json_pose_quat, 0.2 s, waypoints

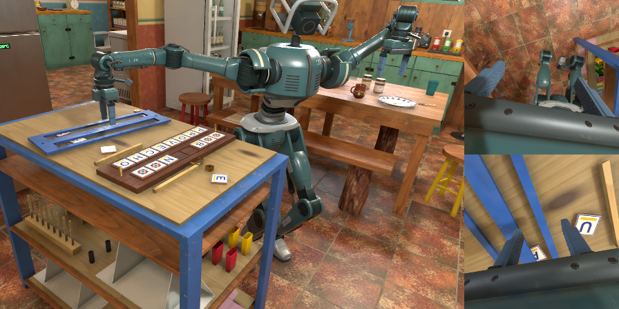R -16 -769 96, 0 1 -100, 97 26 1, 60. L 349 228 310, 0 0 -100, 0 -100 0, 110. Base. Camera 1244 -923 557, -79 43 -43, 45 89 7
{"right": {"position": [-0.016, -0.769, 0.096], "rotation": [0.001, -0.609, -0.793, -0.004], "gripper": 0.060}, "left": {"position": [0.349, 0.228, 0.310], "rotation": [0.000, 1.000, 0.000, 0.000], "gripper": 0.110}, "base": [0.000, 0.000, 0.000]}

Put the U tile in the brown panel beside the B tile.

{"right": {"position": [-0.012, -0.770, 0.097], "rotation": [0.001, -0.591, -0.807, -0.004], "gripper": 0.066}}
